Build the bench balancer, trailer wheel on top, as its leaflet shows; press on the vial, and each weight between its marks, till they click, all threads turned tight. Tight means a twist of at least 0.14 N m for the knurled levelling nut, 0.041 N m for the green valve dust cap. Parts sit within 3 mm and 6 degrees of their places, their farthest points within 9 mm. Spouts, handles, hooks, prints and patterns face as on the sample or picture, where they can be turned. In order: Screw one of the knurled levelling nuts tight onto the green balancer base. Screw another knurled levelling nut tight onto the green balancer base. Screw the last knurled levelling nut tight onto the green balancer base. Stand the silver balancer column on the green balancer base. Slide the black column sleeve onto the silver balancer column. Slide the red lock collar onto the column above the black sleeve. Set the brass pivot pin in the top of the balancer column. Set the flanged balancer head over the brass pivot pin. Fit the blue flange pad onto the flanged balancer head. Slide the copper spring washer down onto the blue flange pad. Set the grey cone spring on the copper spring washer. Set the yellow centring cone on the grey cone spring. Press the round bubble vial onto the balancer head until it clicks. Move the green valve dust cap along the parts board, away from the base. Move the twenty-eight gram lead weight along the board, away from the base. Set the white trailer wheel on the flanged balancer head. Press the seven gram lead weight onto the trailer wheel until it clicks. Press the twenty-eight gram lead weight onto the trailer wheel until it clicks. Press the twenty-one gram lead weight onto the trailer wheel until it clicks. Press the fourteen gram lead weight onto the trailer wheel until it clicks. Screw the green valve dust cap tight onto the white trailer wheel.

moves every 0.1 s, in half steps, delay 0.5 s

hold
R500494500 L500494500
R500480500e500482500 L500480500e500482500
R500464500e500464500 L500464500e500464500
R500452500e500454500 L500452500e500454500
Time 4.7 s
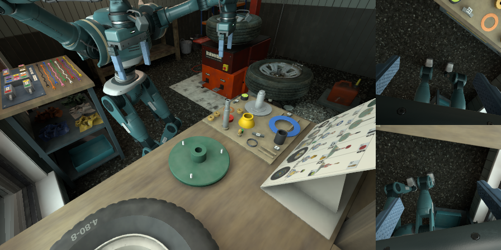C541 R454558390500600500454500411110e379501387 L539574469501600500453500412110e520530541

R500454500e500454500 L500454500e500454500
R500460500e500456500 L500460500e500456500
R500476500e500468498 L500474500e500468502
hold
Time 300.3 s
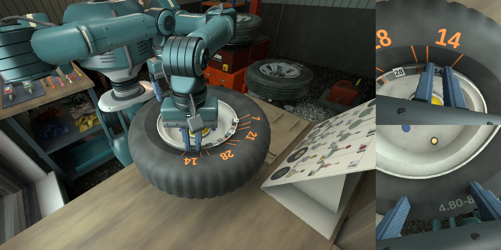C541 R482578383503600500416503445090e425523332 L498580326502600498401502510015e522532397

L502492502
R500498500
L500494500
hold
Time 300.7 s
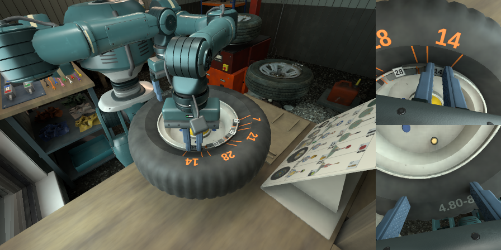C541 R483577383501600500417501445091e426523332 L499580326500600499400501509015e523532397

hold
L500496498500500500510
L500496498500500500508
hold
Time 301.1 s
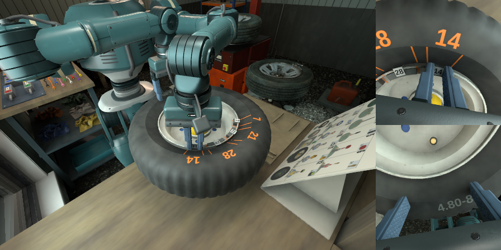C541 R483577383500600499417500444091e427523333 L499579326500600500400500509015e522531397

hold
R500502500
hold
hold
hold
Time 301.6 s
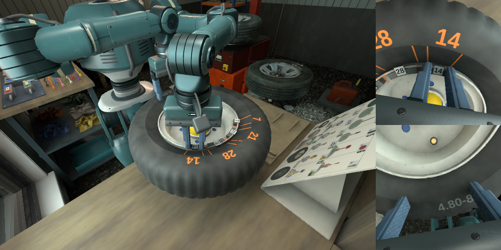C541 R482577383500600499417500444091e427522333 L499578326500600500400500509023e522531397

hold
hold
R495482497 L503478504500494500500
R486464492 L508458509500484500506
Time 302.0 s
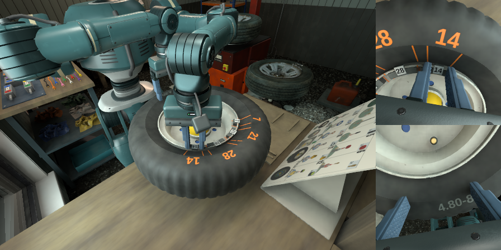C541 R482577383500600499417500444091e427523333 L499579326500600500400500509023e522531397

R460460481 L522454522500450500500e522468522
R433470467 L535470538500418500500
R417478458 L545486547500400500500
R413482457e410494463 L545498549502396500500
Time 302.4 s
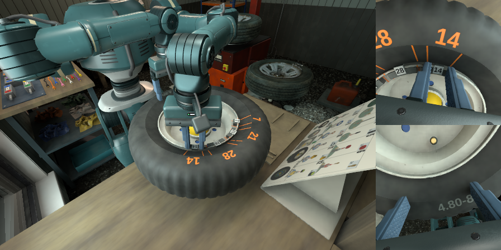C541 R482577383500600499417500444091e426522333 L499579326500600500400500509023e522530397

R411482457e403496467 L545502549502396500500
R411482455e400498473 L543502549502394500500
R411482455500500502500e397502480 L544502551502394500500
R413482455e394506486 L543502549502396500500
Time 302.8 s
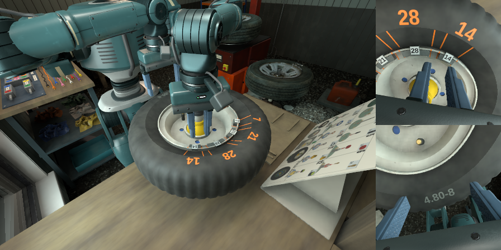C541 R472569378501600499417500444091e414519327 L505571332500600500405500468023e530525404

R413484455e389510493 L545502549502396500500
R415484458 L545502549500394500500
R431486466 L545500549500394500500
R451490476 L545500549500394500500
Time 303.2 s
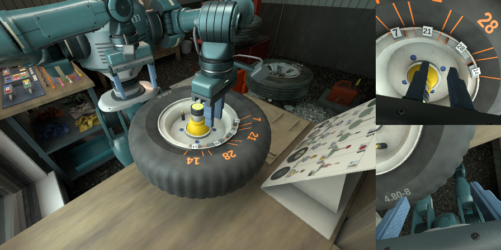C541 R454566369501600499417500444091e393519321 L514571342500600500453500412029e539524414

R473496486 L545502549502394500500
L545504549502394500500e520492553
L545502549502396500500
L546500551500394500500
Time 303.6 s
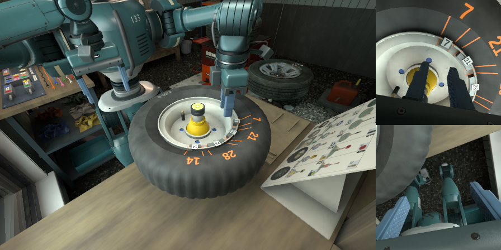C541 R436562360501600499417500444091e372521321 L523571352500600500526500403029e546524425

L546500551500394500500
L545502549502396500500
L545502549502394500500
L545502549502394498500e507494552
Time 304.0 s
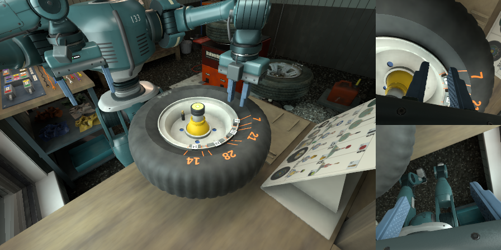C541 R431561358500600500417500444091e367522322 L533572362500600500585500448029e550523437

L545502549502394498500
L543508547500396500500
L543528547500400500500
L540550544502406500500
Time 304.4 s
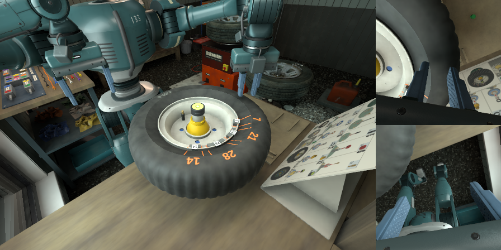C541 R431561358500600499417500444091e368522322 L542572373499600500598501520029e553524448

L536576540502416500500
L533590535502424500500
L526580530500438500500
L518560521500454500500
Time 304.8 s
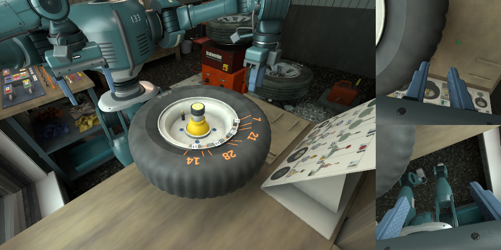C541 R431561358500600499417500444091e368522322 L551573383500600499558501582029e555525459

L510530510500476498500
hold
L500500500
hold
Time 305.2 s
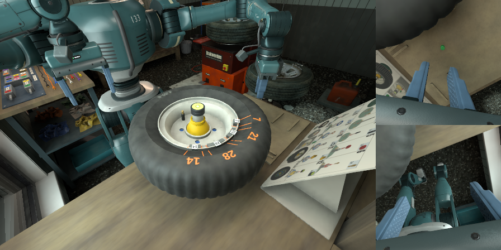C541 R431561358500600499417500444091e368522322 L559589391500600500502500600029e555531466

L500504500
L500520500e500500500
L500538500e501504494
L500552500
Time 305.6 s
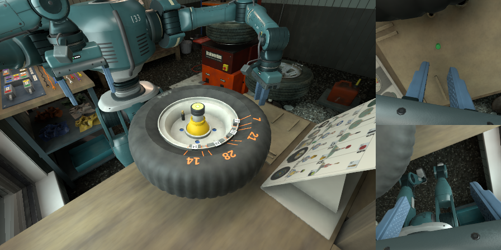C541 R431561358500600499417500444091e368522322 L561595393500600500487500599029e555532467

L500562500
L500564500
L500562500
L500564500
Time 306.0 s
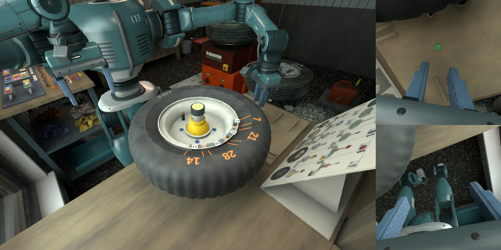C541 R431561358500600499417500444091e368522322 L561598393500600500487500599029e555533467

L500562500
L500552500
L500542500
L500532500
